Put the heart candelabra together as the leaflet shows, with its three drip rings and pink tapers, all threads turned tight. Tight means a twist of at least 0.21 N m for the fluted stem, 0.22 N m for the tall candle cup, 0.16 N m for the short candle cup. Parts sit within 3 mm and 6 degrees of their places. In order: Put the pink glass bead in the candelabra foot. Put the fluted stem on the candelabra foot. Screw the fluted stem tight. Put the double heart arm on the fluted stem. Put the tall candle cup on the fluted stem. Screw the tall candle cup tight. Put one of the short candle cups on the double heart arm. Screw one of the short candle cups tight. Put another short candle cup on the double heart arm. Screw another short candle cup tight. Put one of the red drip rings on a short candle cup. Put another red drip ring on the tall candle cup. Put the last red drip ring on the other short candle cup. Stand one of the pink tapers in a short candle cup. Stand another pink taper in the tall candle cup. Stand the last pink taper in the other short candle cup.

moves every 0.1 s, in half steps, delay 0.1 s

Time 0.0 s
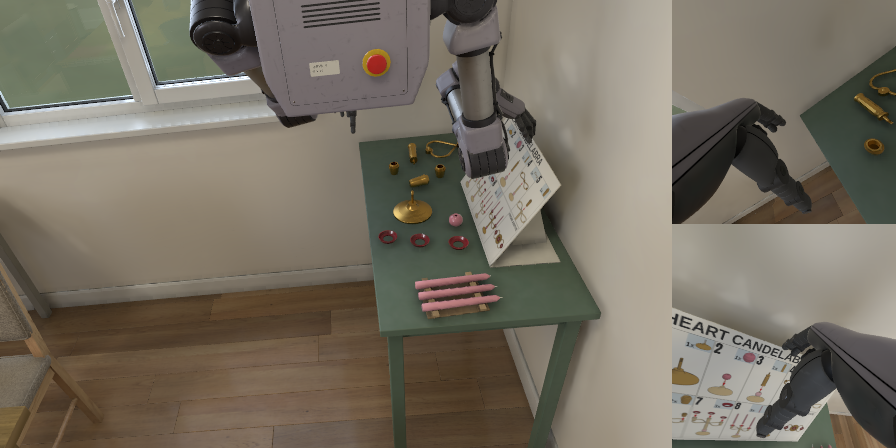C538 R599684570502600505595500470096t515488623i526605624m505606625r484606622l460602603e564653496 L493702642500600500502500400096t515512623i526395624m505394625r484394622l460398603e461636543

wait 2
Lr501511501l500502501
Lr504542494l505524507
Lr505563467l511553495
Lr503550447l512560467
Lr501521458l507537454
Lr500503480l501510466
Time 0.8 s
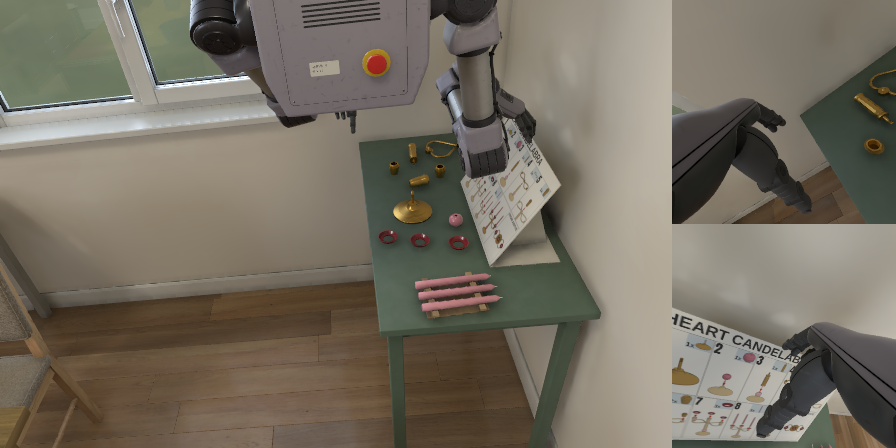C538 R599684570502600505595500470096t515488623i526605624m505606625r484606622l460602603e564653496 L493702642500600500502500400096t515512623i526395624m505394625r489458590l472453597e461636543

Lr500501493l499498485
Lr500500495l500499494
R495500496503498501500 Lt500497501i500503501m500504500
R485498491507494503500 Lt500493501i499507501m500507500
R475498483513488506500 Lt500490501i499510501m500510500
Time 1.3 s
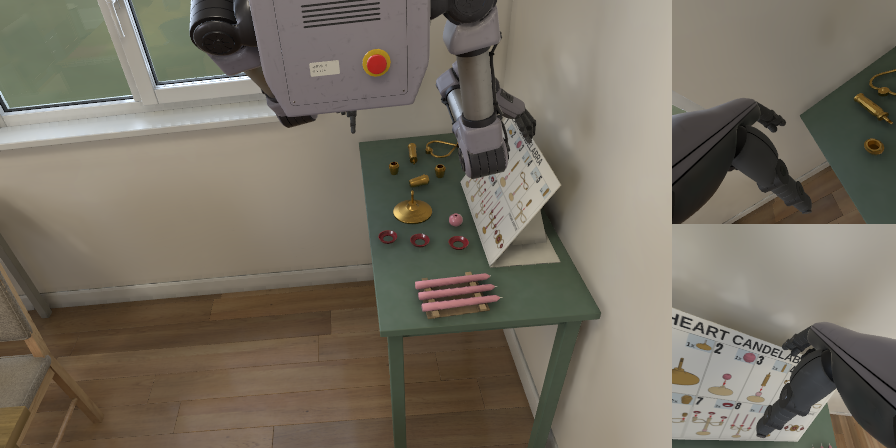C538 R599683570502600506595500470096t515488623i526605624m505606625r484606622l460602603e564653496 L493701642500600500502500400096t515512623i526395625m505395625r489460567l473462560e461636543

R467498479520482508500 Lt500489500i499510500m500511500
R462504479522480512500 Lt500490500i499510500m500511500
R462510482520480516500 Lt500490500i499510500m500511500
R461518485519480518500 Li499509500m500505500
R461524485519480521500 Lt500494500i500503500m500505500
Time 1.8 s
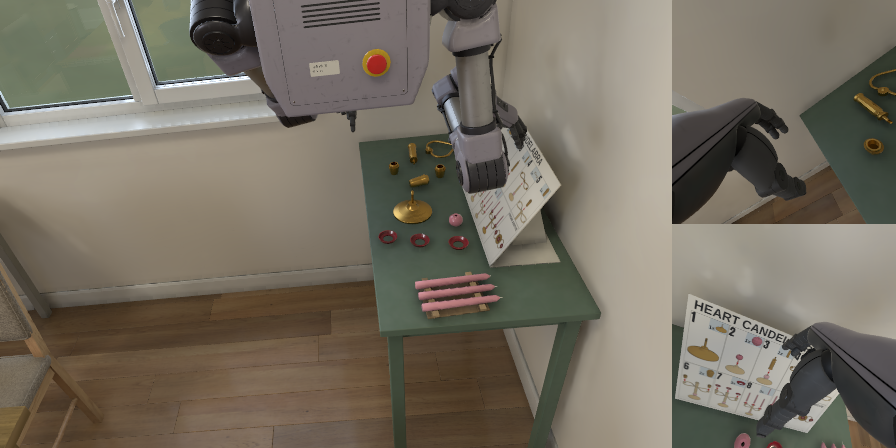C538 R590684566490597521598513486096t515488623i526605624m505606625r484606622l460602603e560652480 L493702642500600500502500400069t515496624i524412626m505412625r489460566l473462560e461636543

R460524479518482524500 Lt500499500i500499500m500501500
R460516472515484523500 Lt500491500i500503500m500505500r500500498l500500499
R459508463515482523500 Lt500499500i500501500m500502500r500500499
R459502455515482523500 Lt500496500m500503500
R461504452514482522500 Lt500502500i500501500m500501500r500500501
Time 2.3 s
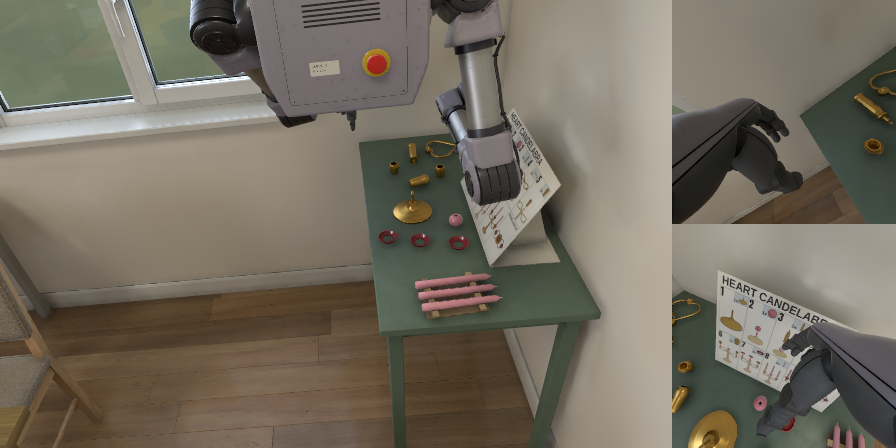C538 R578688560467589532594533507096t515488623i526605624m505606625r484606622l460602603e561646461 L493701642500600500502500400055t515487624i524417626m505417625r489460565l473462559e461636543

R462510453514480522500 Lt500501500i500501500m500500499
R468514459512482518500 Lm500499500
R476514468510486515500
R485510481507492510500
R494504492503496505500
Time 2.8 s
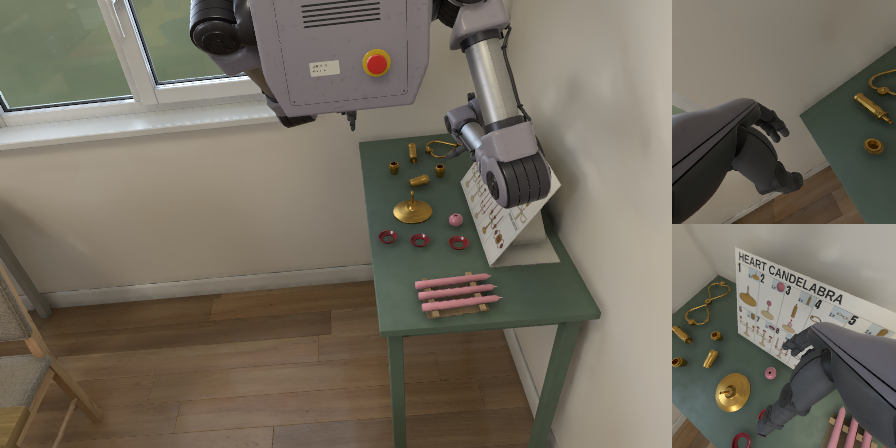C538 R568690549447577535585547525096t515488623i526605624m505606625r484606622l460602603e567634443 L493702642500600500502500400056t515488624i524418626m505417625r489460566l473462559e461636543

hold
hold
hold
L497500502500498500500
L490500507504494499500
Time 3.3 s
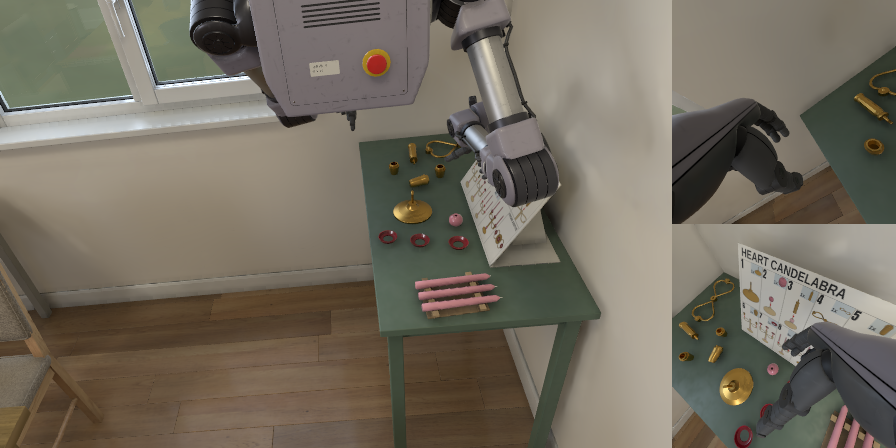C538 R567691548444575535583548528096t515488623i526605624m505606625r484606622l460602603e568632442 L493702642500600500502500400056t515489624i524418626m505417625r489460566l473462559e461636543

L477502513507490500500
L466502518512486499500
L455502523516482499500
L446500526522478500500
L439496531525476498500
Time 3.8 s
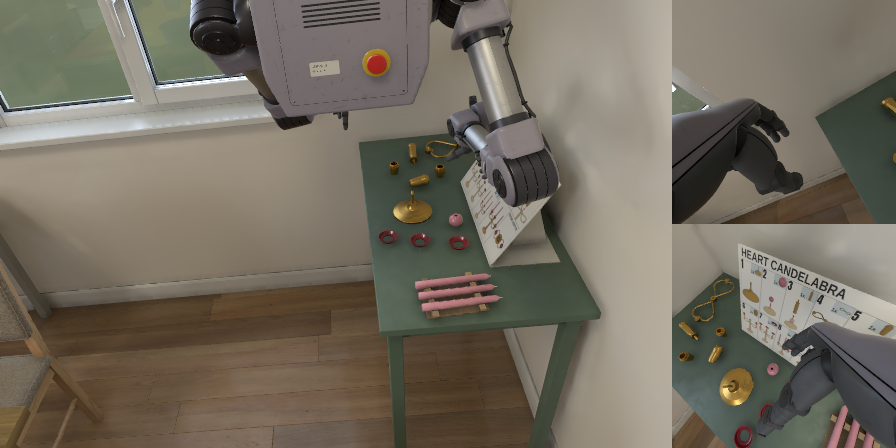C538 R567691548444576535583548528096t515488623i526605624m505606625r484606622l460602603e568632442 L484702647500599510514510402056t515489624i524418626m505417625r489460566l473462559e459637543

L434492534531476496500
L425488535534476494500
L421484533538478492500
L420476531541480490500
L425472528543486489500
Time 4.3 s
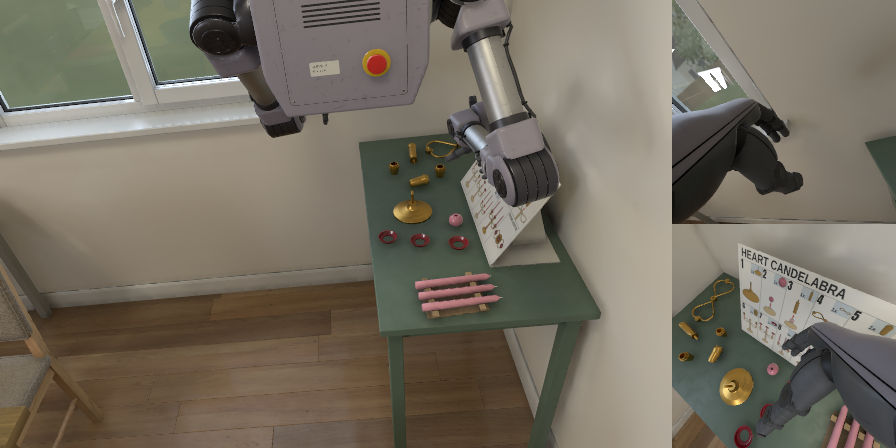C538 R567691548444575535583548528096t515488623i526605624m505606625r484606622l460602603e569632442 L465698657500592540536537414056t515489624i524418626m505417625r489460566l473462559e452641540

L429468523543492486500
L430464517544498483500
L437462510540506481500
L448466501534512480500
L452468493531518477500
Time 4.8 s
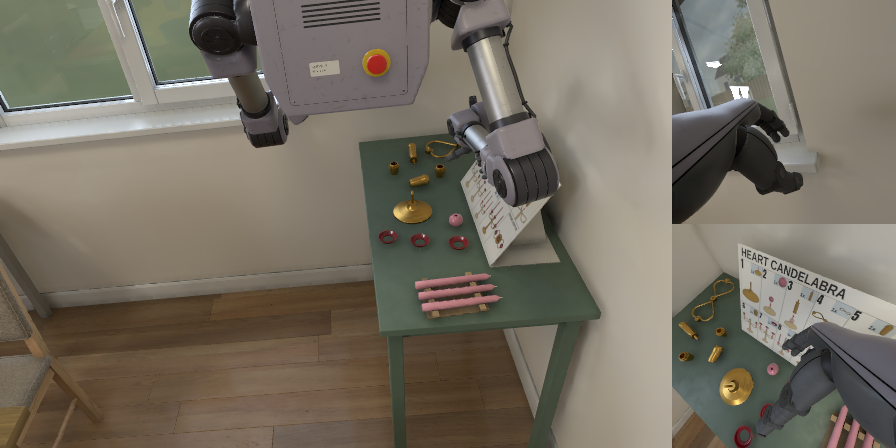C538 R567691548444576535583548528096t515488623i526605624m505606625r484606622l460602603e569632442 L447688663512569571545560434056t515489624i524418626m505417625r489460566l473462559e442644535

L460474486523524477500
L461482478515526478500e460510476
L461488470507528478500e464510474
L462496465497526478500
L459504463490524481500
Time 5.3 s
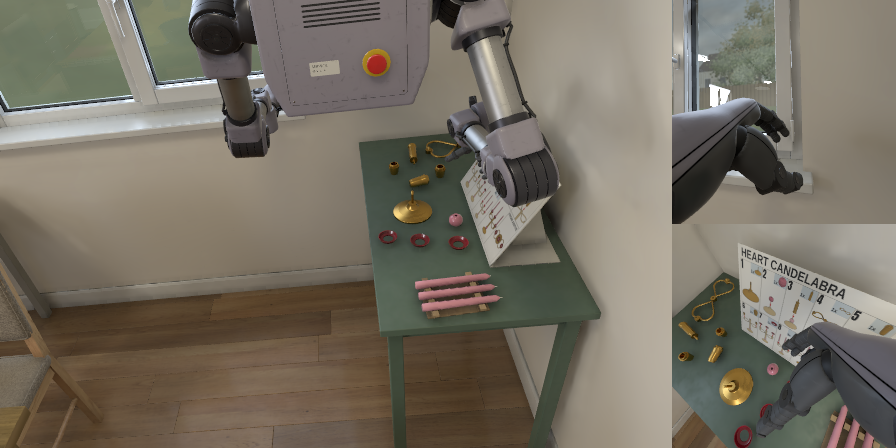C538 R567691548444576535583548528096t515488623i526605624m505606625r484606622l460602603e569632442 L437683657541553574542561433056t515489624i524418626m505417625r489460566l473462559e431647529

L456508459483522482500
L458512458477520484500
L456516459473516484500
L455518460471510488500
L454518459469506489500
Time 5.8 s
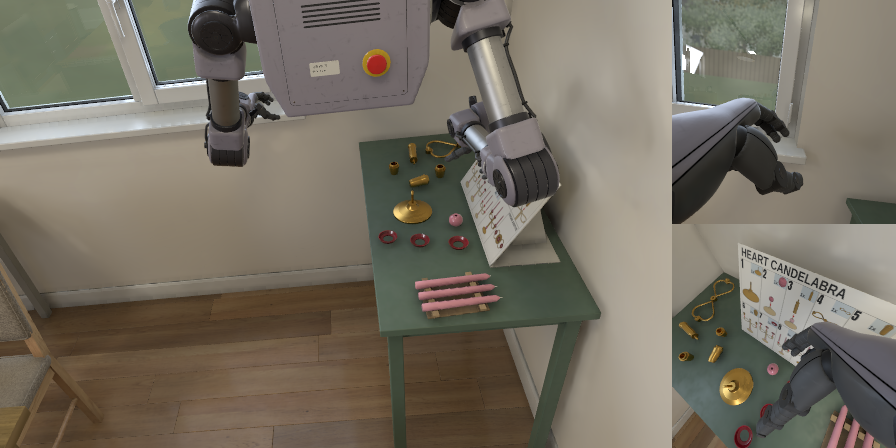C538 R567691548444575535583548528096t515488623i526605624m505606625r484606622l460602603e569632442 L427686645561558554537540416056t515489624i524418626m505417625r489460566l473462559e420648522

L455518460468502492500
L455516465470498494500
L457514471472494494500
L461512473475494495500
L465508475479494497500
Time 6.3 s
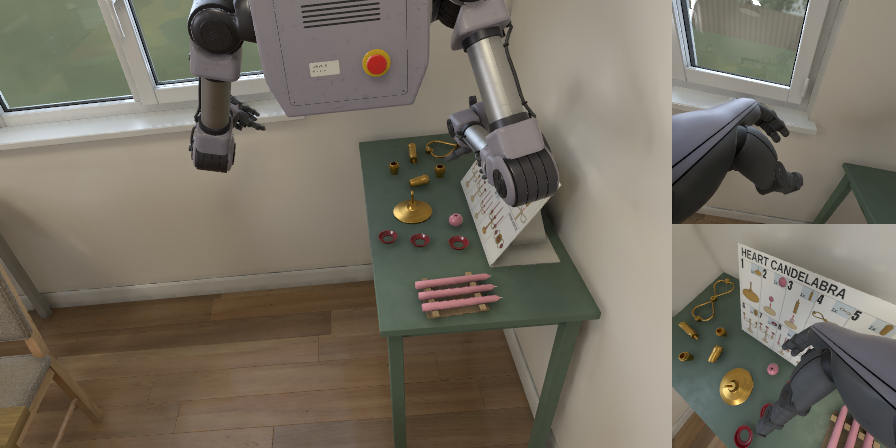C538 R567691548444575535583548528096t515488623i526605624m505606625r484606622l460602603e569632442 L415691635566565538539513409056t515489624i524418626m505417625r489460566l473462559e412647517

L471506481483494499500
L477506484486494500500
L485504491490496499500
L491502494
hold
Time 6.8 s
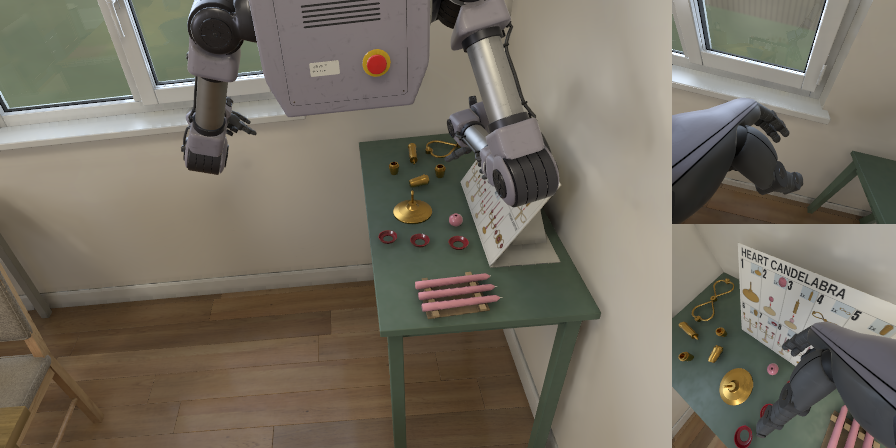C538 R567691548444576535583548528096t515488623i526605624m505606625r484606622l460602603e569632442 L408692630565569532544500410056t515489624i524418626m505417625r489460566l473462559e408647514

hold
hold
hold
B499501497
B498503491
B497506485
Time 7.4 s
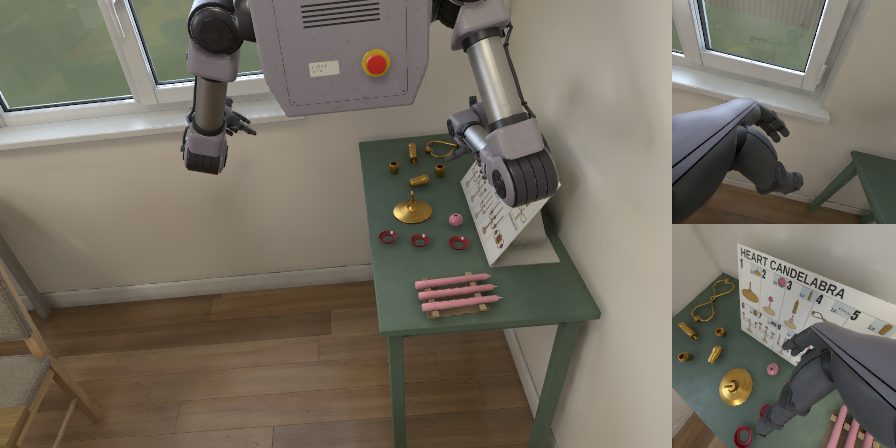C538 R567691547445576535583548527096t515488623i526605624m505606625r484606622l460602603e568632442 L409692630565569531543500410056t515489624i524418626m505417625r489460566l473462559e408647514

B496508479
B495510473
B494512467
B493514463
B491516457
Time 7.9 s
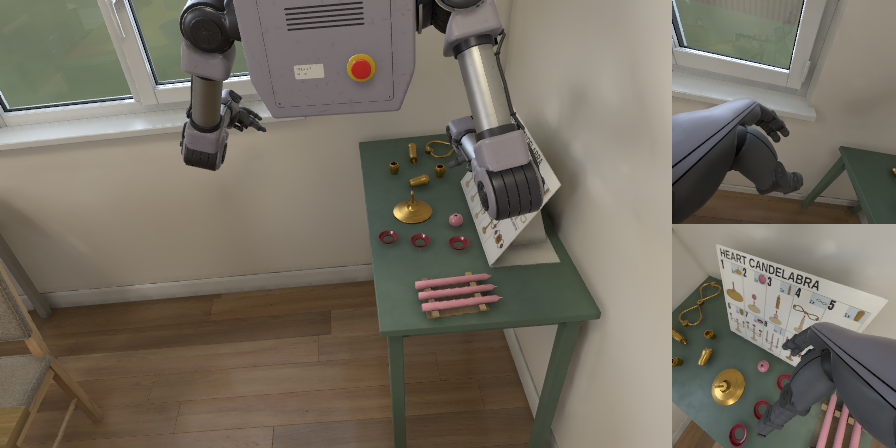C538 R568691537448575540585548519096t515488623i526605624m505606625r484606622l460602603e560632433 L418692635568569525534500406056t515489624i524418626m505417625r489460566l473462559e406647519

B490518452
B490520446
B490522441
B489524437
L500500500 B487526433
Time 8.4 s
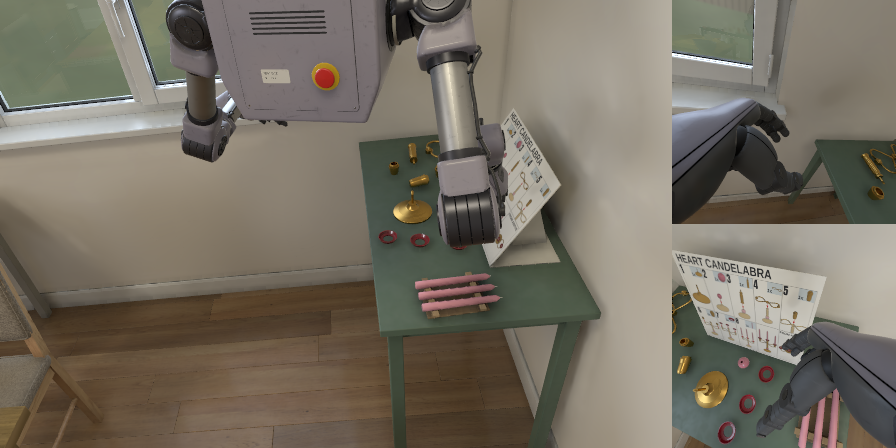C538 R566691517457575550587548502096t515488623i526605624m505606625r484606622l460602603e539632417 L438692642571569511515500401056t515489624i524418626m505417625r489460566l473462559e404647530

B487527429
B487528426
B486529423
B485530421
B485531420
